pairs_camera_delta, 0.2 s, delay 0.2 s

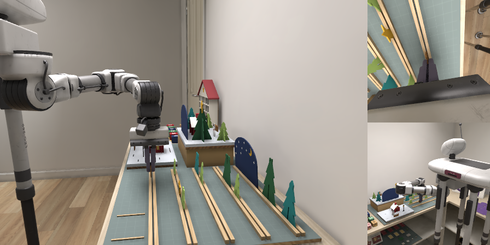R -100 135 768, 1 98 17, -99 4 -12, 2. Base. Camera 334, -1 -98 -17

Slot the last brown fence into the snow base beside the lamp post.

position x=-34 y=-45 z=+76 rotation rx=+0.0 ry=+0.0 rz=+0.1 grip=-2
